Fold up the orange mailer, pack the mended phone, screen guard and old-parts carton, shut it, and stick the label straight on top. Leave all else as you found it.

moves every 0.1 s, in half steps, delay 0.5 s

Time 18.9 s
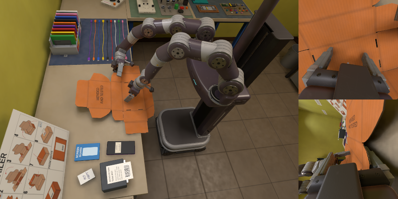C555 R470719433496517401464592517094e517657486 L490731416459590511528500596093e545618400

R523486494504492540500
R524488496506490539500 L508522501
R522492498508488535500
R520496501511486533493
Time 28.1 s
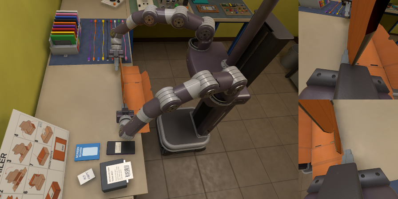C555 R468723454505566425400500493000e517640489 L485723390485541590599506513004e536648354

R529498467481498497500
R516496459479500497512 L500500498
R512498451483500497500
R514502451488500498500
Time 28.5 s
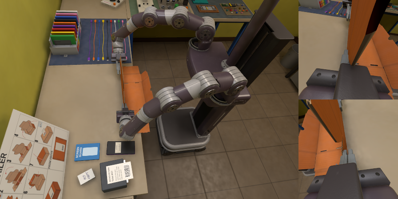C555 R476723448513558420401500484016e517641488 L485723390486541590599507512004e536648354

R508500464492500499500
R499498484496500499482
R495498493498500500500
R491498495
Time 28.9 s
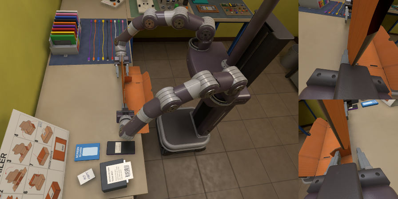C555 R480722440515547413401500484052e517645486 L485723390486541590599506512004e536648354

R493498497
hold
hold
R500500500502500500483
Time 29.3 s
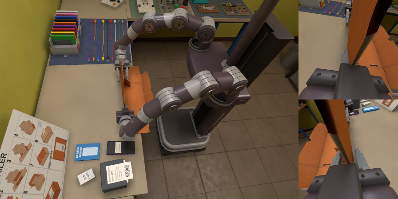C555 R480723435515542411401500483034e517647484 L485723390485541590599507513004e536648353

hold
hold
hold
R502498498500500502491
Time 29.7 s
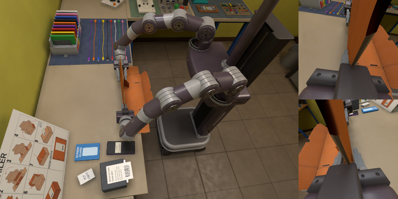C555 R479723435515542411401500483034e517648483 L485723390485541590599507514004e536648353

R502498498500500500491
R502498500502500500495
hold
R502498500502500500495
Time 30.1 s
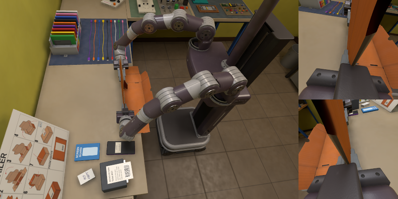C555 R479723435515542411401500483017e517648483 L485723390485541590599506513004e536648353

hold
hold
hold
R503500504504502499518
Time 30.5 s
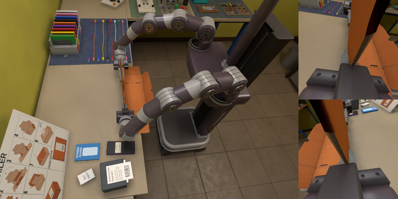C555 R479723435515542411401499483004e517648484 L485723390486541590599506512004e536648354

R501500508506504499500
R505498517508502501500
R511498529510500500514
R508498549516500501500
R509496565519502505494
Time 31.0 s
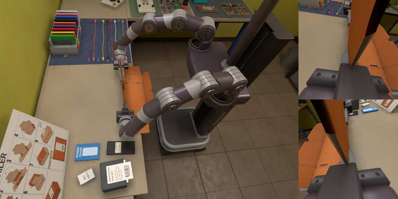C555 R479723435515543411401499483019e517648484 L485723390486541590599506513004e536648354

R522492557513502516500
R537492541507500527500
R546492531503500532500
R545492529502502534500
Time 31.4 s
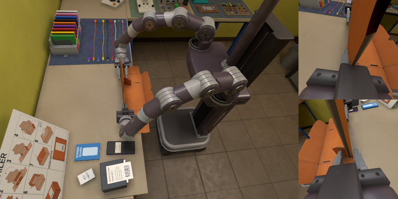C555 R480723442514550414401500484036e518643486 L485723390485541590599506513004e536648354

R545492529502502534500
R547492529501500532500
R545492529501500532500
R545492529502500534500
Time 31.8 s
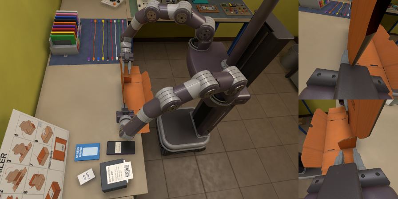C555 R486722452503556417402484486030e521632493 L485723390485541590599507513004e536648354

R545492529502500534500
R547494529499500533470
R557506529499500529500
R570522529500500524500
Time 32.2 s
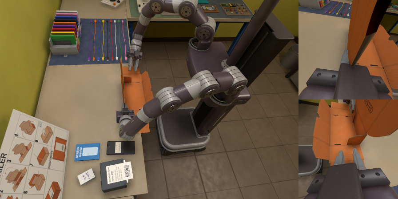C555 R496720458487555418409460487030e528625499 L485723390486541590599507513004e536648354

R572540521500500514500
R570550505
R553538465
R529514432
